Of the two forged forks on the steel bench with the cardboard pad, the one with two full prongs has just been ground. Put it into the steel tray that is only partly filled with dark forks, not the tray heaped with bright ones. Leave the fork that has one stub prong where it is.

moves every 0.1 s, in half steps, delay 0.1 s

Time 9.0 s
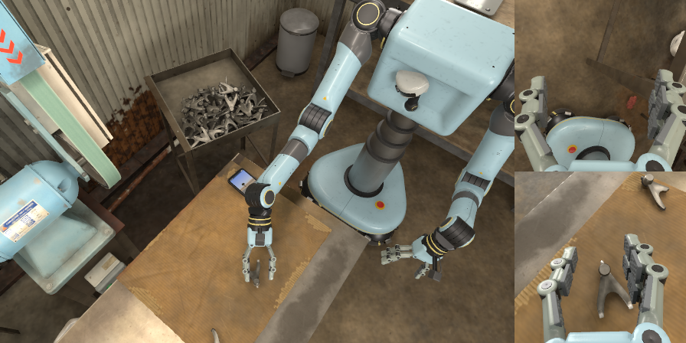C559 R511746311502557418400500498053e554708424 L624766325463591482411471534104e694742391

R496558497
R498548500
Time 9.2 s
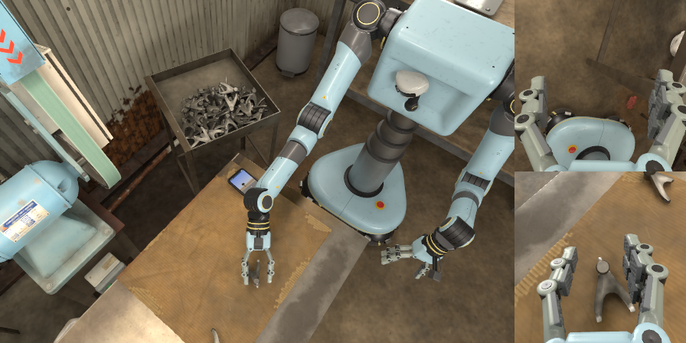C559 R511753311502557418400500498053e553705423 L624766325463591482411471534104e694742391

R500532500
R500520502
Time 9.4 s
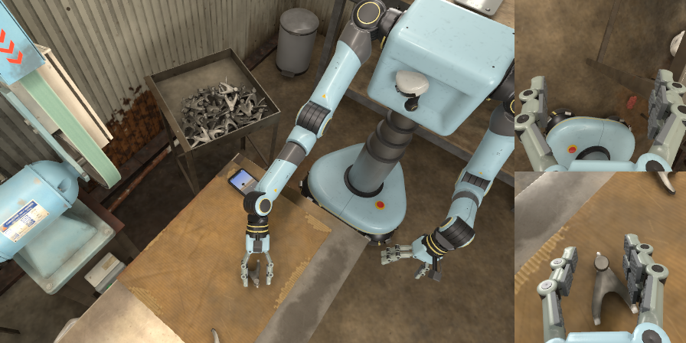C559 R511756311502557418400500498053e552703422 L624766325463591482411471534104e694742391

R500508500
hold
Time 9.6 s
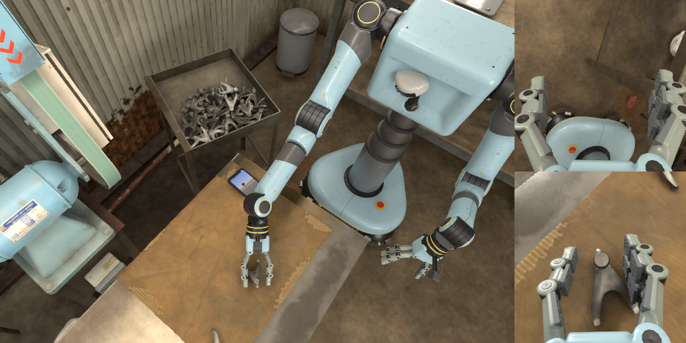C559 R511758311501557418400500498053e552702421 L624766325463591482411471534104e694742391

hold
R502500502500500502460
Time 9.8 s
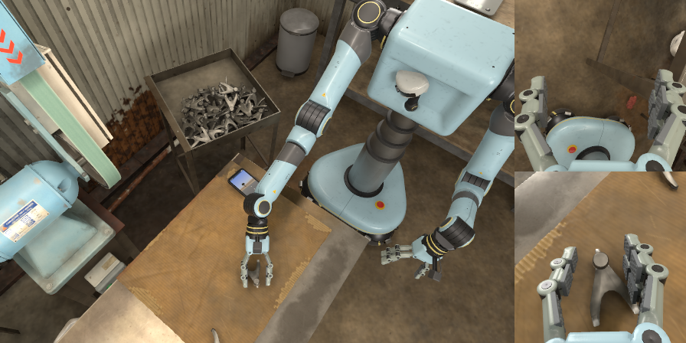C559 R511757310501557418400500498053e552702421 L624766325463591482411471534104e694742391

R502500502500500502460
R502500500500500500460
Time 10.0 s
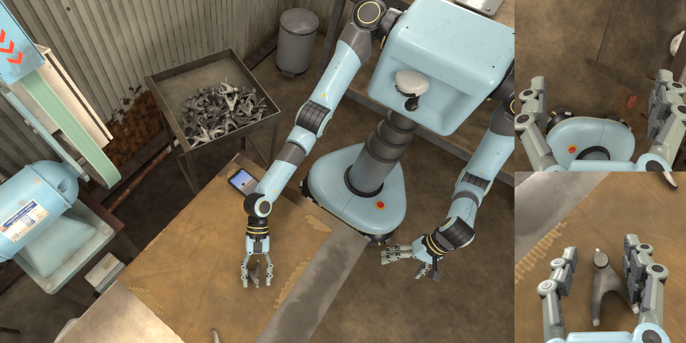C559 R511758311501557418400500498046e552703422 L624766325463591482411471534104e694742391

R500498500500500500460 L500498500
R500500500500500500467
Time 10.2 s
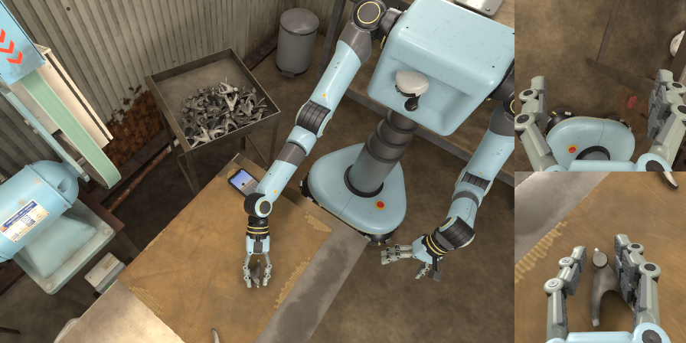C559 R511757310501557418400500498021e552703422 L624766325463591482411471534104e694742391

hold
hold
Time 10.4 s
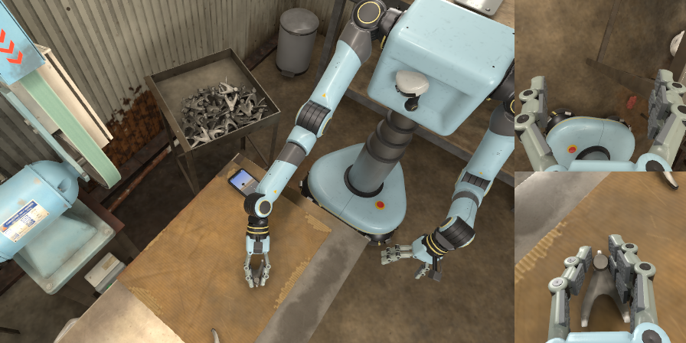C559 R511757311501557418400500498020e552702421 L624766325463591482411471534104e694742391

hold
R499486504
R497468508500502500500
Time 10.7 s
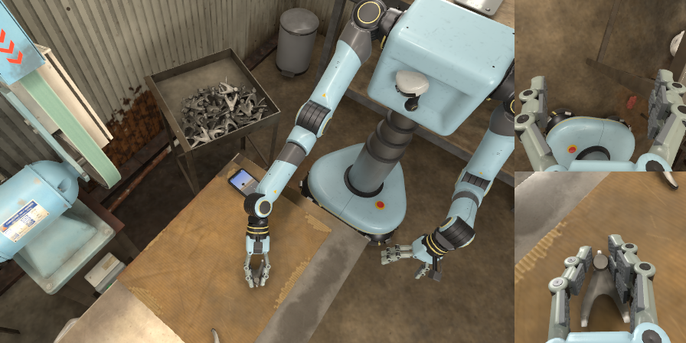C559 R511757311501557418400500498020e552704422 L624766325463591482411471534104e694742391

R489438519500504500500
R481420532500506500500
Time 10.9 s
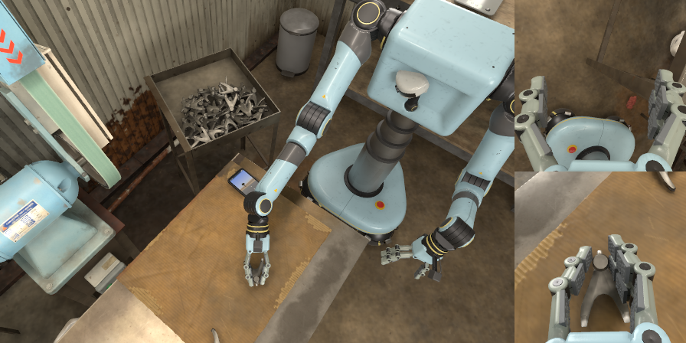C559 R510753312500557418400500499020e554708425 L624766325463591482411471534104e694742391

R466420552498508500500
R454432568498510498500
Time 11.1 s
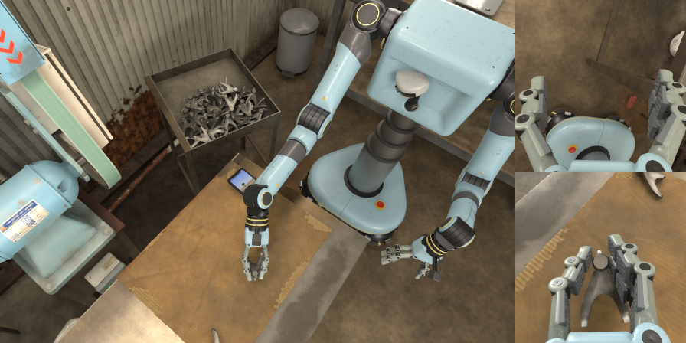C559 R508744316498557418400499502020e554713429 L624766325463591482411471534104e694742391

R442450580498512498500
R437466586500514500500
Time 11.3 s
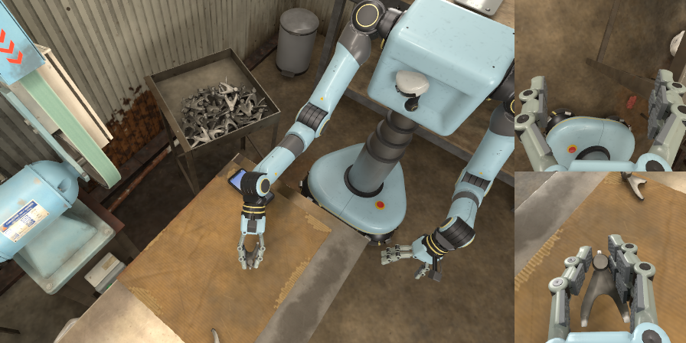C559 R502738323495557418400500506020e552717434 L624766325463591482411471534104e694742391

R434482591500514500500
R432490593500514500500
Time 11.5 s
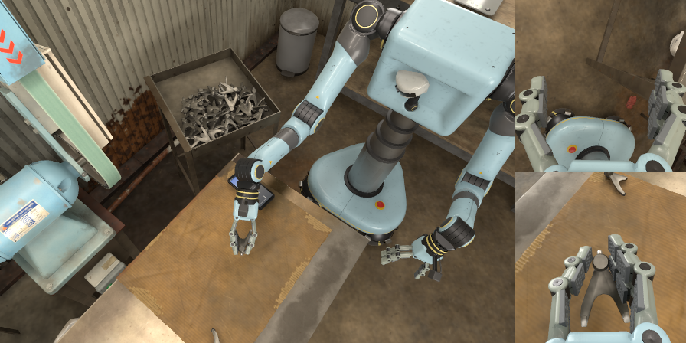C559 R496735332490557418401500512020e549720441 L624766325463591482411471534104e694742391

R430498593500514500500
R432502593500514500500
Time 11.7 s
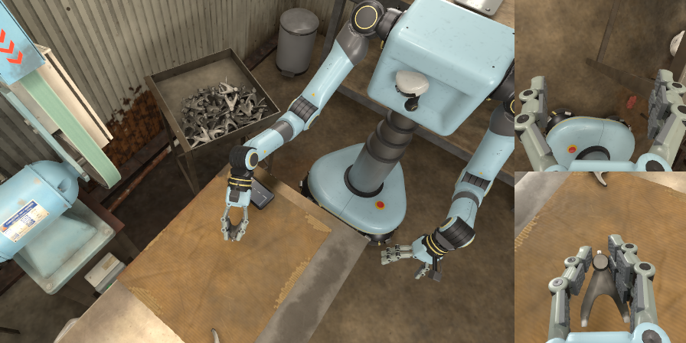C559 R489735342486557419401500516000e546722449 L624766325463591482411471534104e694742391

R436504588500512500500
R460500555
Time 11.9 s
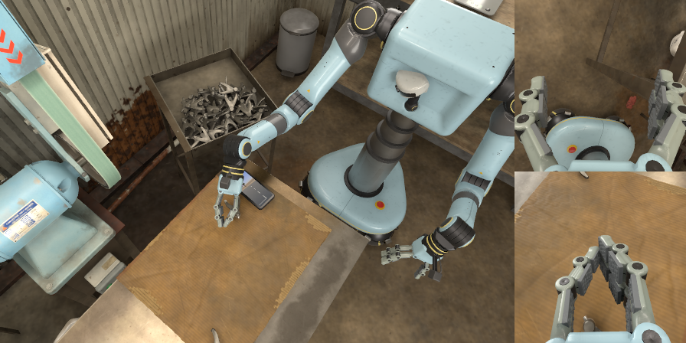C559 R482735352482557420402500521000e542723456 L624766325463591482411471534104e694742391

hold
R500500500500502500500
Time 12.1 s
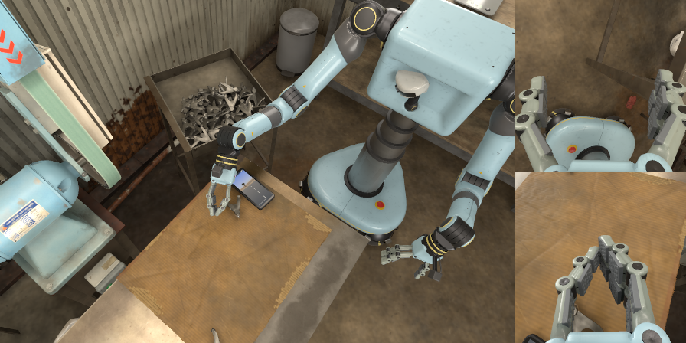C559 R478735357481557420403500523000e541723458 L624766325463591482411471534104e694742391

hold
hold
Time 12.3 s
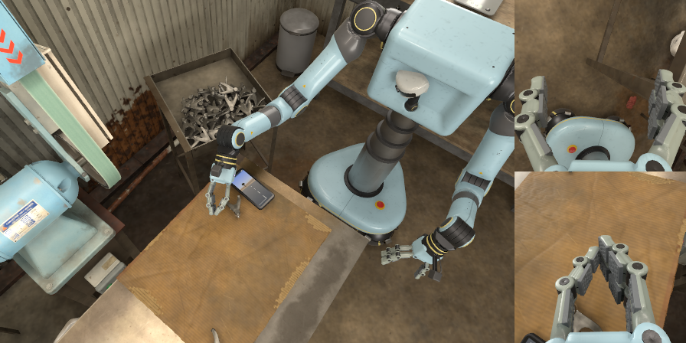C559 R478735356481557420403500524000e541723458 L624766325463591482411471534104e694742391

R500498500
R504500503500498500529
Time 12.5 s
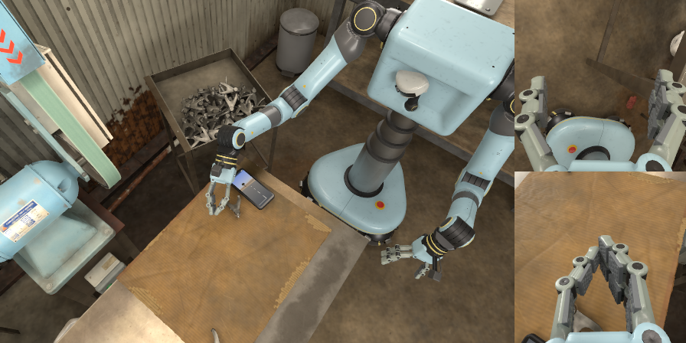C559 R478735356480557420403500524000e541723458 L624766325463591482411471534104e694742391

R509504505500494500500
R517508511500486500536
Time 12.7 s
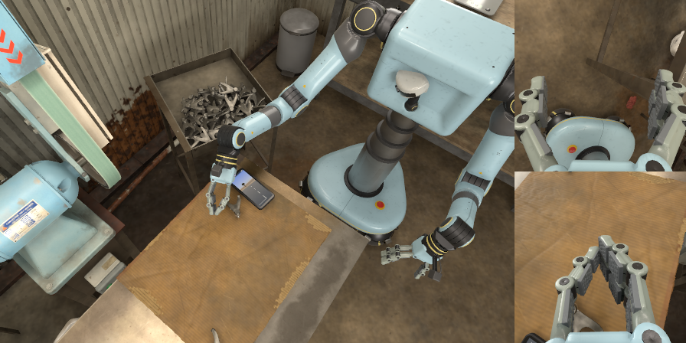C559 R479736357482557420402500522004e541724459 L624766325463591482411471534104e694742391

R526512514500478500500
R534518519500470500527
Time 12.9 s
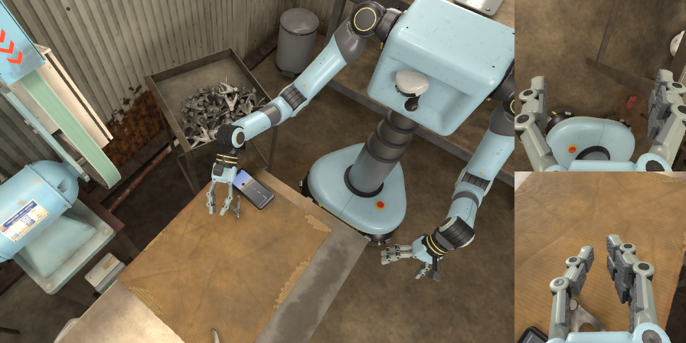C559 R482737358488557419401500515030e541724461 L624766325463591482411471534104e694742391

R539522522500466500500
R539522524500464500508
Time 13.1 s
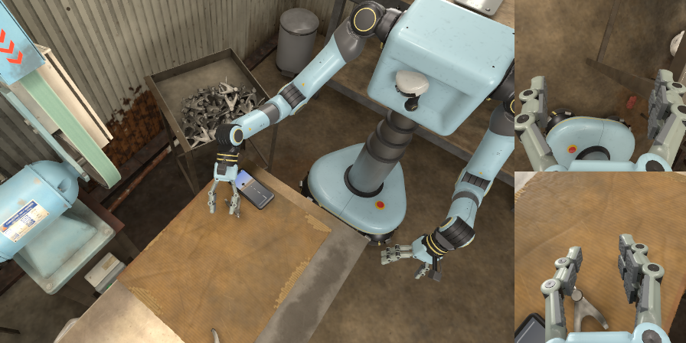C559 R486739361497557418400500503043e540724464 L624766325463591482411471534104e694742391

R541520522500464500500
R539520522500466500507
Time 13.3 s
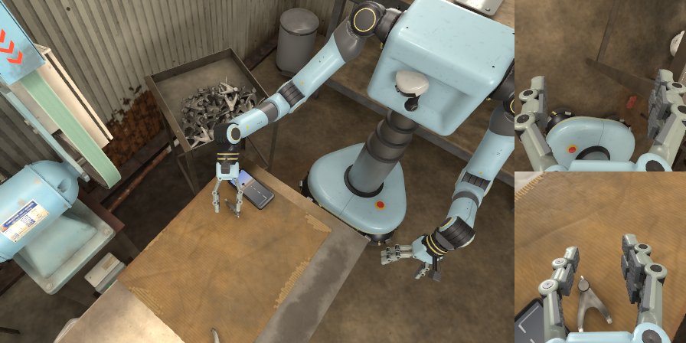C559 R490741363508557418400499490051e539724466 L624766325463591482411471534104e694742391

R534518519500472498500
R526514516502476498503
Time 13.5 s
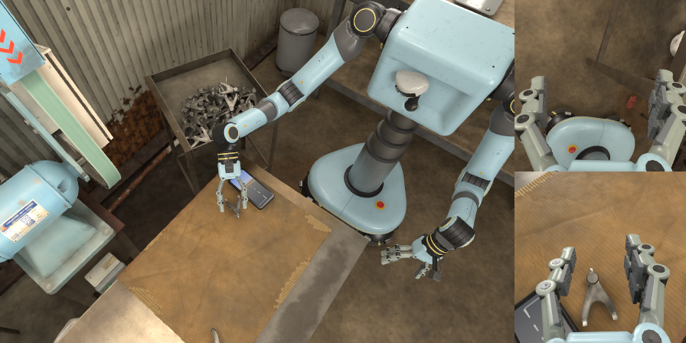C559 R493743365516557419402500480056e539724467 L624766325463591482411471534104e694742391

R518510513502482500500
R513504508500488500500
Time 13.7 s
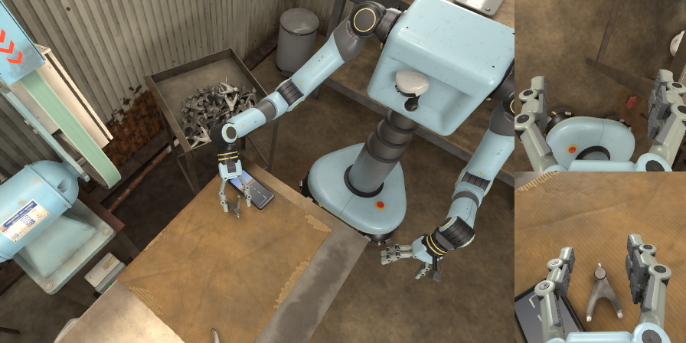C559 R495744366522557421404500473059e538724467 L624766325463591482411471534104e694742391

hold
R502500500
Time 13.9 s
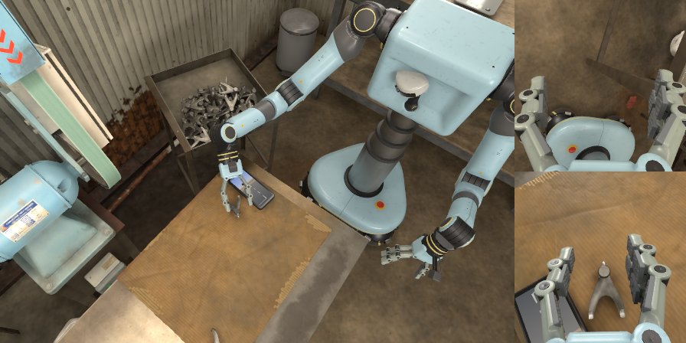C559 R496745367524557421404500471059e538724467 L624766325463591482411471534104e694742391

hold
hold
R498510502500500500497
